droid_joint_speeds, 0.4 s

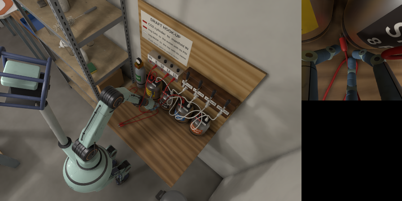R joints -3 33 110 69 -20 40, 576 -44 48, 55 -28 -79, -38 -92 6, 20, tips 0 -34 147, 8 5 147, -9 5 147. Torso joints 227. Base. Camera 4 -505 1444, 36 33 -87, 68 -74 0

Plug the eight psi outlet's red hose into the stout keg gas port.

[0.13, 0.04, 0.15, -1.45, -0.05, 1.03, 0.86, 0.000, 0.000, 0.000, 0.000, 0.000, 0.000, 0.000, 0.000, 0.000, 0.000, 0.000, 0.000, 0.000]
